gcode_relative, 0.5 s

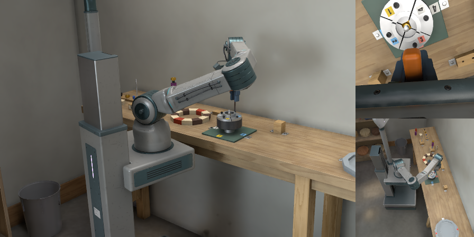R 459 -46 147, -1 1 -100, 13 99 1, 17. Base. Camera -892 -1448 720, 57 76 -32, 79 -61 -4

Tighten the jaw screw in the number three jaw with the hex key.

G91 G1 X0.4 Y1.9 Z0.8 A-0.6 B0.1 C-58.7 S0.0
